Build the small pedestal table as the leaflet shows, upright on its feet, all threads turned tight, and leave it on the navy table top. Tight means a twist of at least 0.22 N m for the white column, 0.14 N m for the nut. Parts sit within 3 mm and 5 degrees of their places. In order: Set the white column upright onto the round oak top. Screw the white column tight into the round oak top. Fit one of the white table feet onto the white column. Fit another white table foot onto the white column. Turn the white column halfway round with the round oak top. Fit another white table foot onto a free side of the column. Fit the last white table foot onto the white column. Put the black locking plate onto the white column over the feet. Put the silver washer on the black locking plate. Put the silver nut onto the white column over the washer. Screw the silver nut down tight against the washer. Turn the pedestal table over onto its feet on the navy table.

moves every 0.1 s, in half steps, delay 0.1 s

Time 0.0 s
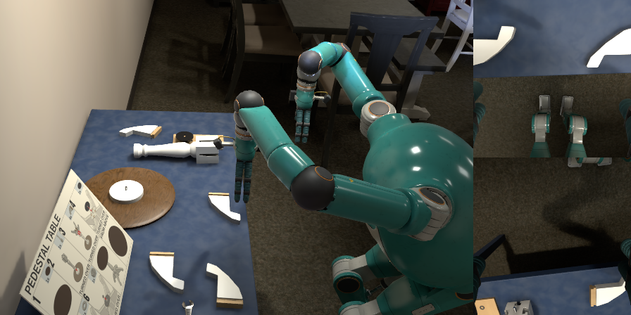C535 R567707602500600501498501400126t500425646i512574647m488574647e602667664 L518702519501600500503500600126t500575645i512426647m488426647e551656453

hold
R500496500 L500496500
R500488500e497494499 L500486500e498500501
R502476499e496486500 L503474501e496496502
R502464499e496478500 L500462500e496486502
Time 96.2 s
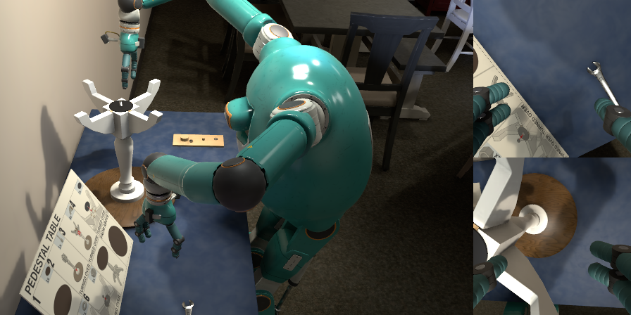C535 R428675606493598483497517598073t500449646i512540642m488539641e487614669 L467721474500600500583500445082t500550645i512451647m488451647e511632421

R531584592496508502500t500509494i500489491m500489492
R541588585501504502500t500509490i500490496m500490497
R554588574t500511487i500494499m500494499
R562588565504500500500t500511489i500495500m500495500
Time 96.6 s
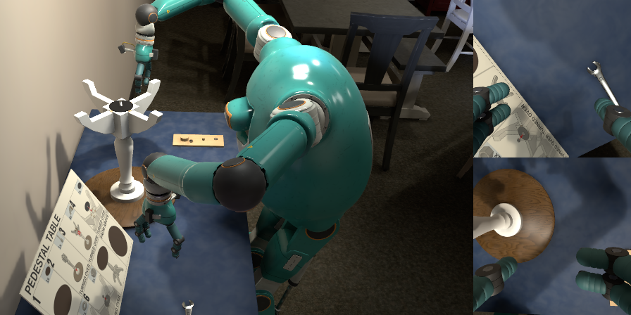C535 R434691624490598482501518598050t500460640i512527631m488527631e498619679 L467721474500600500583500445082t500550645i512451647m488451647e511632421

R572586557508498498500t500509494i500495500m500496500
R578584552508496498500t500507498
R584580549508494498500t500506500
R586578550508494498500t500506500
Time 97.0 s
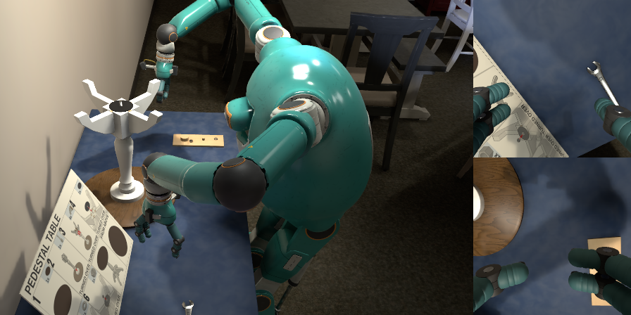C535 R450710637491599486499514599032t500472629i512521631m488521630e510623686 L467721474500600500583500445082t500550645i512451647m488451647e511632421

R589574551508496498500
R592572552510496497500t500501500
R591570554510496497500i500499500m500499500
R592566556509496495500t500502498i500498499m500497499
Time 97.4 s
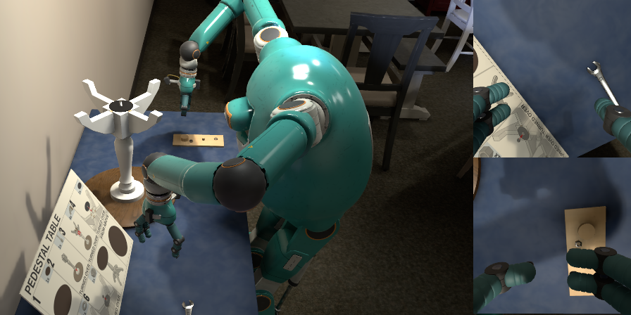C535 R470726648493599493496507600026t500477630i512520630m488520630e521624689 L467721474500600500583500445082t500550645i512451647m488451647e511632421

R595564557507498492500t500501500i500499500m500500501
R589564555507498492500t500502500i500501500
R574572548505498493500t500501501m500501501
R555578533504498495500
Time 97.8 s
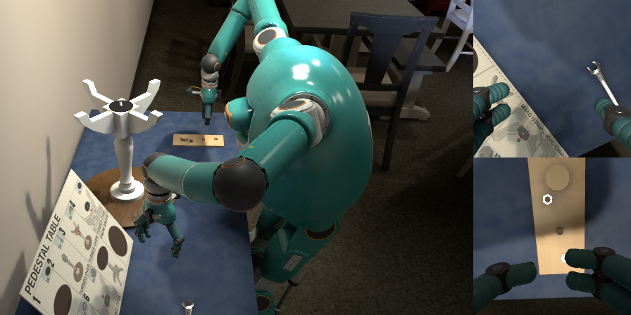C535 R492743662498600499493501600024t500479629i512519630m488520631e526625690 L468721474500600500583500445082t500550645i512451647m488451647e511632421

R529570517e453534497
R507552505502500499500e453530495
R496526500e474518498
hold
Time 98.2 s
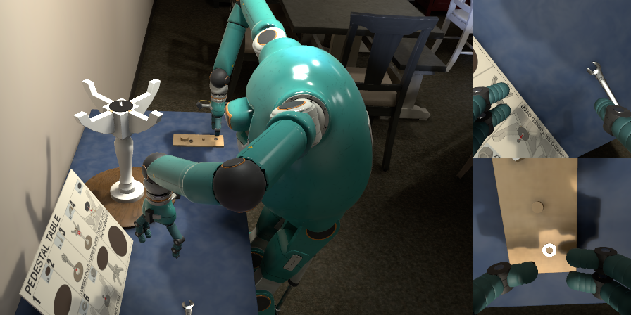C535 R498756665500600500493500600024t500479630i512520630m488520631e518631690 L467721474500600500583500445082t500550645i512451647m488451647e511632421

hold
hold
hold
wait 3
R499512498
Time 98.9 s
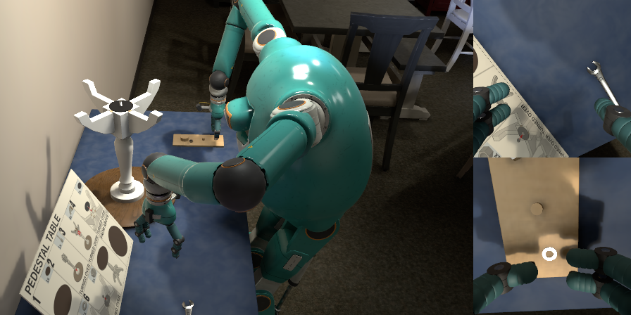C535 R498757665500600500493500600024t500479630i512520630m488520631e518631690 L467721474500600500583500445082t500550645i512451647m488451647e511632421

R498524496
R500526496
R501524497
R500518500
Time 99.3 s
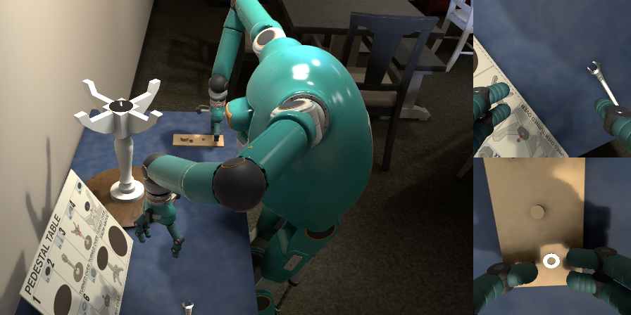C535 R498761665500600500493500600024t500479630i512520630m488520631e515634690 L467722474500600500583500445082t500550645i512451647m488451647e511632421

R500510500
R499506498
hold
hold
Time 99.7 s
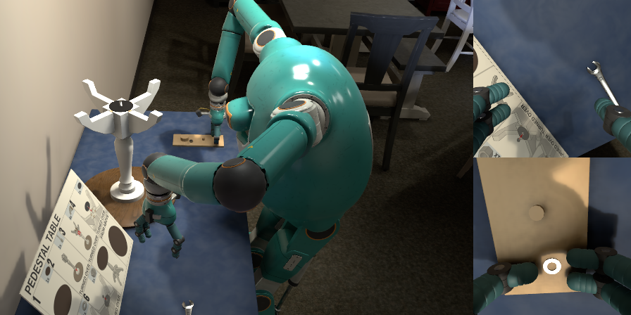C535 R498763664500600500493500600024t500479629i512520630m488520630e514636689 L468722474500600500583500445082t500550645i512451647m488451647e511632421

Rt500504501i500496501m500495501
hold
Ri500495500
Rt500503500i500495500m500495500
Ri500495500m500495500
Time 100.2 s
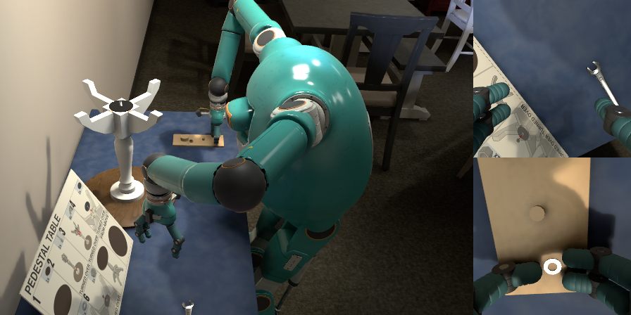C535 R498763664500600500493500600016t500483629i512516630m488516630e514636689 L468722474500600500583500445082t500550645i512451647m488451647e511632421

Rt500502500i500496500
Rt500503501i500496501m500496501
Rt500503501i500496501m500496501
Rt500503501i500496501m500496501
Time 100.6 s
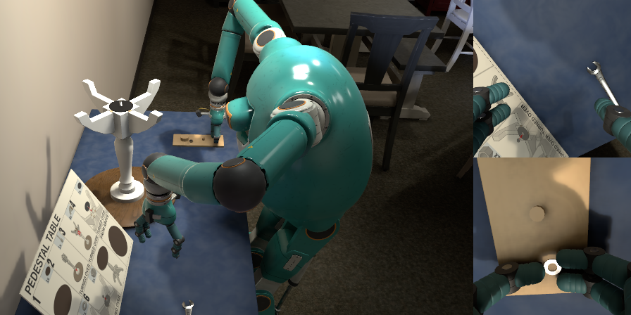C535 R498763664500600500493500600008t500486629i512511630m488511630e514636689 L468722474500600500583500445082t500550645i512451647m488451647e511632421

Rt500504501i500496501m500496501
Rt500500499i500499500m500500499
Rt500502498i500498498m500498498
hold
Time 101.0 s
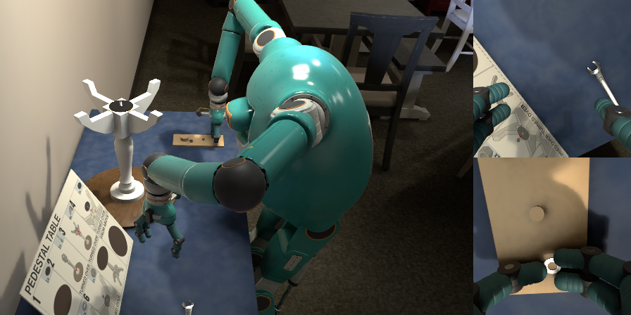C535 R498763664500600500493500600005t500487629i512509631m488509630e514636689 L468722474500600500583500445082t500550645i512451647m488451647e511632421

Rt500503499
Rm500498500
hold
hold
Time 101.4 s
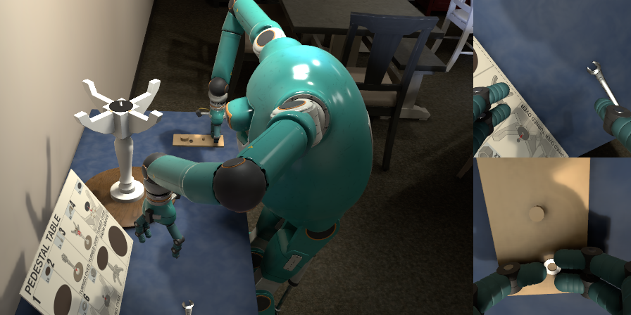C535 R498763664500600500493500600006t500487629i512510630m488509630e514636689 L468721474500600500583500445082t500550645i512451647m488451647e511632421

R500498500
R500490500
R500484500i500497499m500497499
R502482499
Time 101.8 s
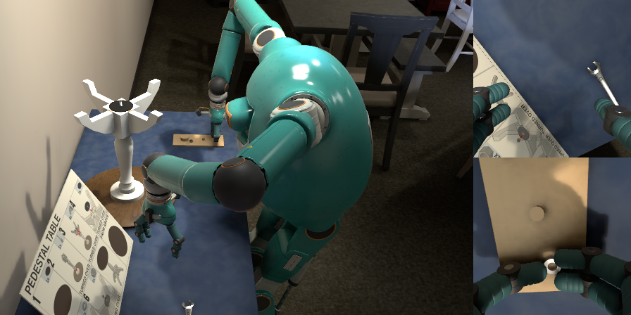C535 R498762664500600500493500600005t500487629i512510630m488509631e514636689 L467721474500600500583500445082t500550645i512451647m488451647e511632421

R502488499
R500496500t500503498
hold
hold
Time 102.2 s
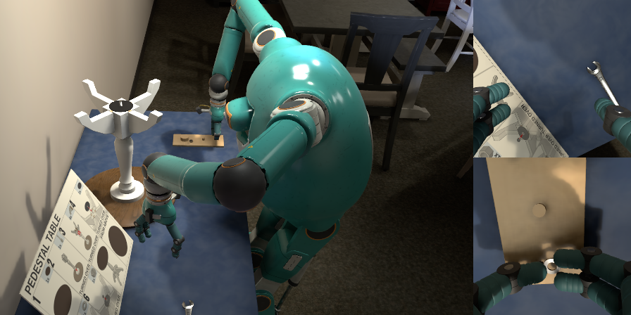C535 R498759664500600500493500600005t500487629i512509630m488509631e516634690 L467721474500600500583500445082t500550645i512451647m488451647e511632421

R496472497
R488442490
R462430470
R436432450
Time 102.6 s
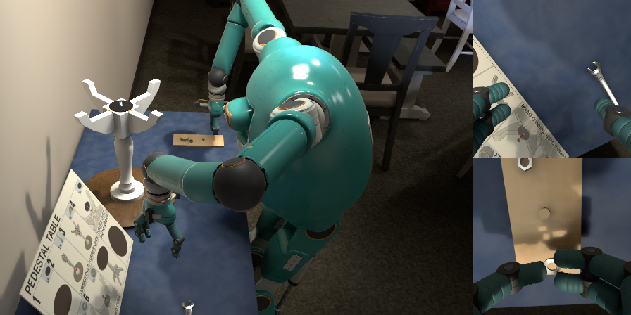C535 R495751663500600500493500600005t500487629i512509630m488509631e520629690 L467721474500600500583500445082t500550645i512451647m488451647e511632421

R419432438502498499500
R411434436504496498500
R408434435503498496500
R406434436503500496500e428494474
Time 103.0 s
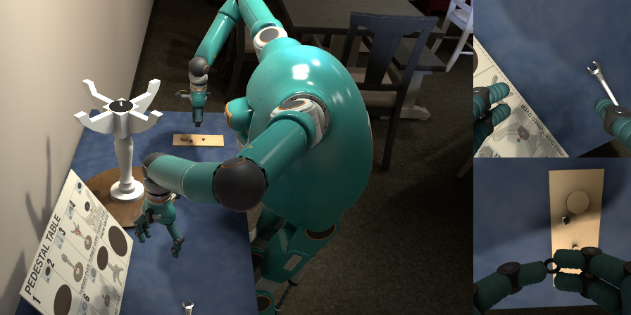C535 R477736649501600502491498600005t500487629i512509630m488509631e516627689 L467721474500600500583500445082t500550645i512451647m488451647e511632421

R406436436502498495500e422492466
R408438435e424490461
R409440432498498496500
R408436430
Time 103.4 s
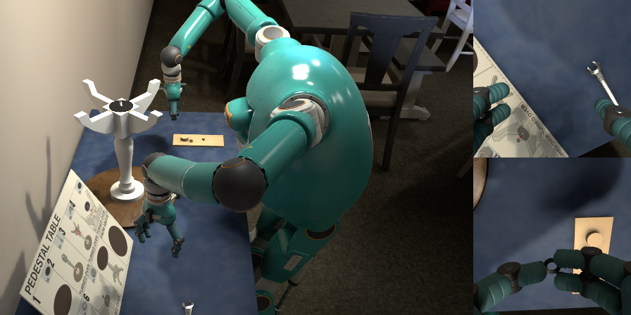C535 R457722635504600502490498599005t500487629i512509630m488509631e499626682 L467721474500600500583500445082t500550645i512451647m488451647e511632421

R413434432498498501500
R419428434499496503500
R427418436499496503500
R437408438498494505500e462470452
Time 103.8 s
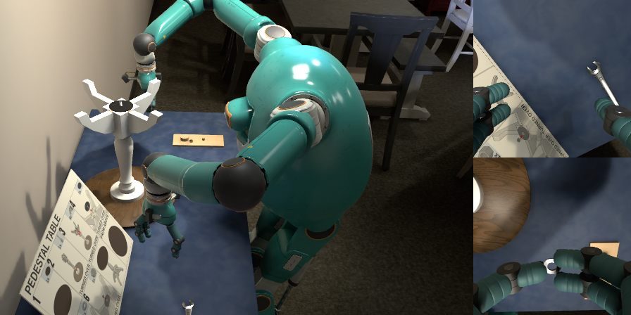C535 R438707620504600501488499599005t500487629i512509630m488509631e485623671 L467721474500600500583500445082t500550645i512451647m488451647e511632421

R449402436499492507500e472460454
R464398433499490507500e476458454
R480400425500488504500
R493406416499484503500
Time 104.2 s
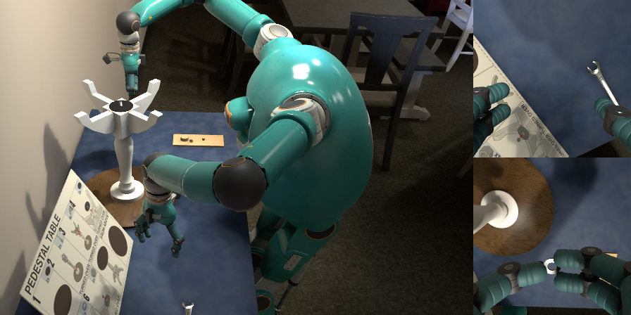C535 R428685605499600500481500598005t500487629i512509630m488509631e478615660 L467721474500600500583500445082t500550645i512451647m488451647e511631421

R505420405499480503500
R517436397500478500500
R529458395501478497500e474472428
R531482403501478497500
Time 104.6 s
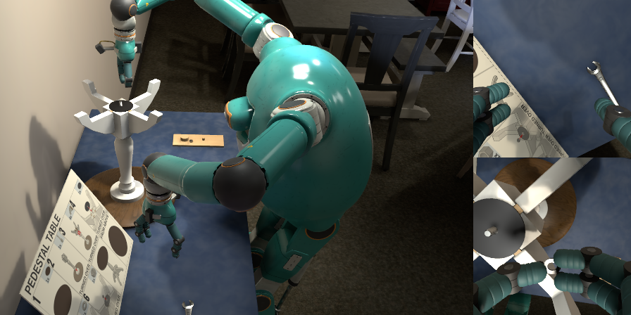C535 R431668581499600500464500593005t500487629i512509630m488509631e471607643 L467722474500600500583500445082t500550645i512451647m488451647e511632421

R520518438501486497500
R510540475499494498500i500498500m500497498
R503532496
hold
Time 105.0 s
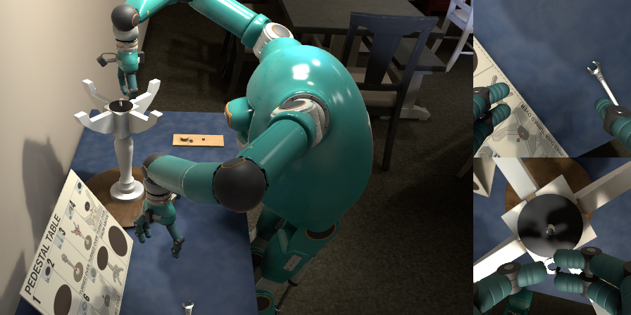C535 R434673572501600500458500591005t500487629i512509631m488509631e468608637 L467722474500600500583500445082t500550645i512451647m488451647e511632421

R500502500
hold
hold
hold
R483502493
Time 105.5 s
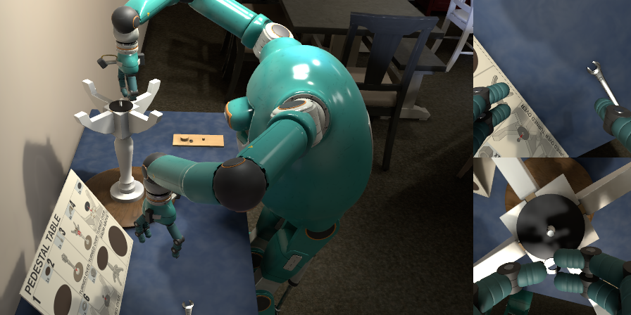C535 R433673572500600500458500591005t500487629i512509631m488509630e468608638 L467721474500600500583500445082t500550645i512451647m488451647e511632421

R466504486
R468506485
R478508491501500502500
R489506497
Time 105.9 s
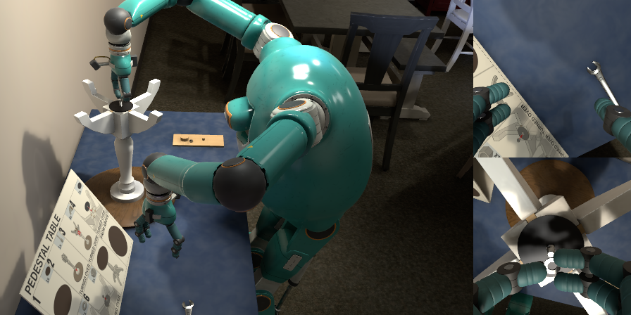C535 R428674570501600500458500591005t500487629i512509631m488509630e465610633 L467722474500600500583500445082t500550645i512451647m488451647e511632421

R496504497
R501504497
R504504498
R503504501
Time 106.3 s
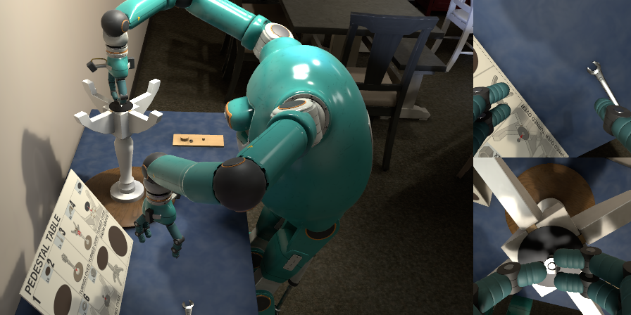C535 R427675569500600500458500591005t500487629i512509631m488509630e465611632 L467721474500600500583500445082t500550645i512451647m488451647e511632421

hold
R499502503
hold
R497500499
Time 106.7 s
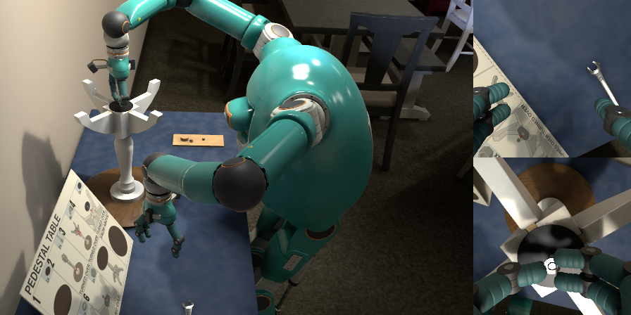C535 R427676570500600500458500591005t500487629i512509631m488509630e465611633 L467721474500600500583500445082t500550645i512451647m488451647e511632421

hold
R499502498
R502502499t500502499m500498499
R500504500i500498499
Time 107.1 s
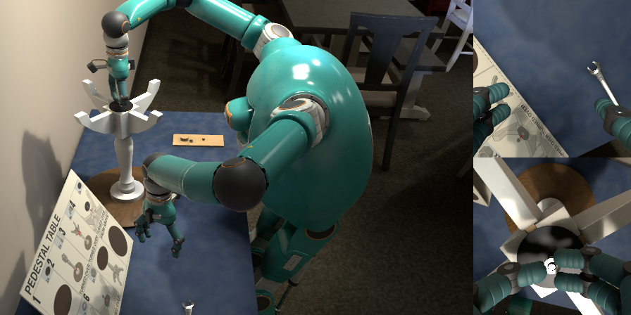C535 R427676570500600500458500591005t500487629i512509631m488509630e465611633 L468721474500600500583500445082t500550645i512451647m488451647e511632421

R500504500
R500504500
hold
hold
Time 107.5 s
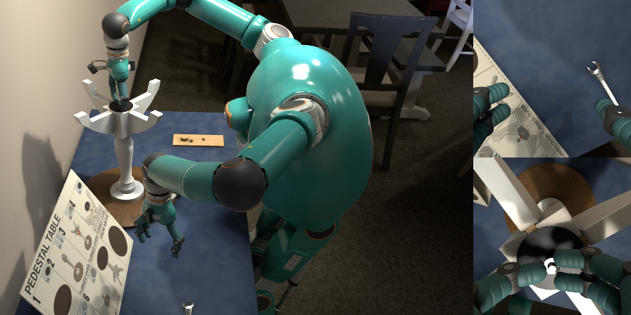C535 R427677570500600500458500591005t500487629i512509631m488509630e465611633 L467721474500600500583500445082t500550645i512451647m488451647e511632421

hold
R500504500t500503499
R500508500
R500510500i500498498
R500508500
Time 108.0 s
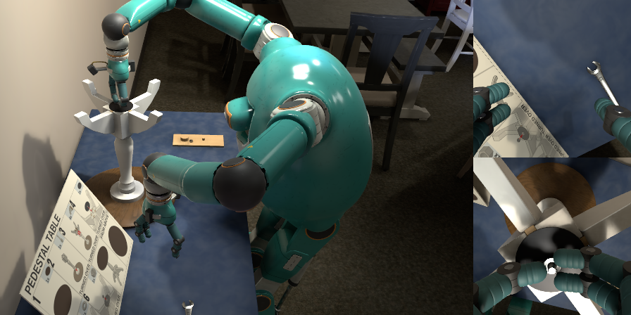C535 R427678570500600500458500591005t500487630i512509631m488509630e465612633 L467721474500600500583500445082t500550645i512451647m488451647e511632421

R500506500t500503498
hold
hold
hold
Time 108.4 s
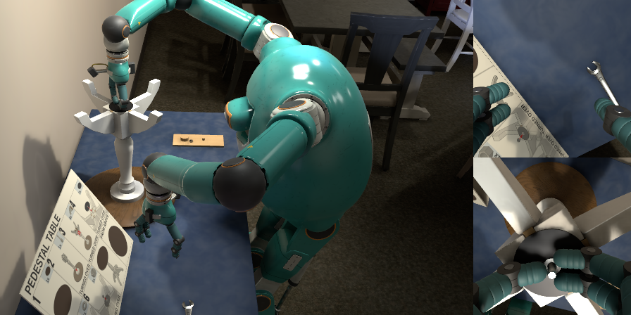C535 R427679570500600500458500591005t500487630i512509630m488509630e465612633 L467721474500600500583500445082t500550645i512451647m488451647e511632421

Rt500502499i500499499m500499499
Rt500500501i500499500m500499500
Rt500498500i500502500m500502500
Rt500497500i500503500m500503500
Rt500495500i500505500m500505500
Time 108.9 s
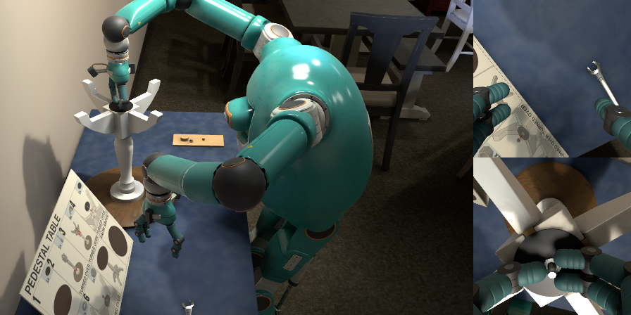C535 R427679570500600500458500591006t500487630i512510630m488509631e465612633 L467721474500600500583500445082t500550645i512451647m488451647e511632421

Rt500492500i500509500m500509500
Rm500508500
Rt500495501m500506500
Rt500497500
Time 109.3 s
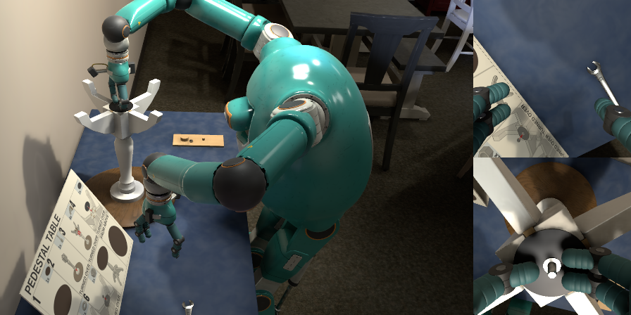C535 R427679570500600500458500591021t500479630i512517630m488517630e465612633 L467721474500600500583500445082t500550645i512451647m488451647e511632421

Rt500499500
hold
Rt500502500
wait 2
R500486500
R500458500
